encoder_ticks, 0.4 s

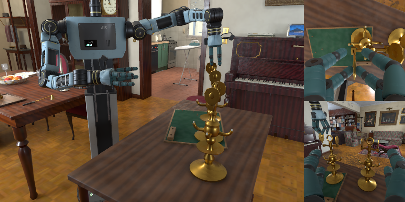R joints 25 8 -34 89 96 -38 21, 530 116 379, 32 95 6, 95 -32 0, 112, tips 19 -66 131, 19 66 131, -19 66 131, -19 -66 131. L joints -14 108 11 86 101 -83 150, 441 550 403, 7 11 -99, 86 -51 0, 24, tips 19 20 131, 19 -20 131, -19 -7 129, -19 8 129. Torso joints 823. Base. Camera 1403 -46 570, -91 25 -32, 27 96 0
2328,2139,1660,3066,3138,1620,2283,112,19,-66,131,19,66,131,-19,66,131,-19,-66,131,1884,3274,2174,3030,3196,1101,3754,24,19,20,131,19,-20,131,-19,-7,129,-19,8,129,823,0,0,2048

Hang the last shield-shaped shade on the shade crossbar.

2327,2140,1660,3066,3138,1619,2282,112,19,-66,131,19,66,131,-19,66,131,-19,-66,131,1844,3289,2185,2990,3207,1120,3757,24,19,20,131,19,-21,131,-19,4,123,-19,-3,124,823,0,0,2048
